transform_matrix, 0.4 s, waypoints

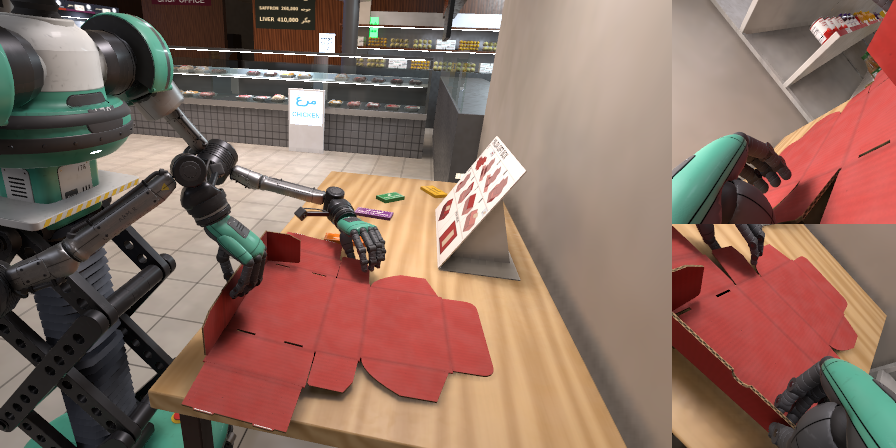R 378 -68 96, -21 -3 -98, 96 16 -22, 0, tips 16 39 122, 22 52 124, 4 51 124, -12 48 121, -27 50 109. L 577 164 32, 35 -51 -79, -43 65 -62, 42, tips 14 -18 124, 21 -75 125, 4 -75 125, -13 -75 122, -28 -78 109. Base. Camera 649 -660 487, -15 91 -39, 98 18 4
right matrix: -0.163 0.963 -0.213 0.378 0.987 0.160 -0.030 -0.068 0.005 -0.215 -0.976 0.096; gripper: 0.000; thumb: 0.016 0.039 0.122; index: 0.022 0.052 0.124; middle: 0.004 0.051 0.124; ring: -0.012 0.048 0.121; little: -0.027 0.050 0.109
left matrix: -0.830 -0.435 0.348 0.577 -0.557 0.655 -0.511 0.164 -0.006 -0.618 -0.786 0.032; gripper: 0.042; thumb: 0.014 -0.018 0.124; index: 0.021 -0.075 0.125; middle: 0.004 -0.075 0.125; ring: -0.013 -0.075 0.122; little: -0.028 -0.078 0.109
base: 0.000 0.000 0.000

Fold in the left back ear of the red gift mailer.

right matrix: -0.163 0.963 -0.214 0.376 0.987 0.160 -0.030 -0.069 0.006 -0.216 -0.976 0.055; thumb: 0.018 0.065 0.109; index: 0.020 0.040 0.119; middle: 0.004 0.044 0.121; ring: -0.012 0.047 0.120; little: -0.027 0.049 0.109
left matrix: -0.830 -0.435 0.348 0.577 -0.557 0.654 -0.512 0.159 -0.005 -0.619 -0.785 0.042; gripper: 0.043; thumb: 0.015 -0.017 0.125; ring: -0.012 -0.075 0.122
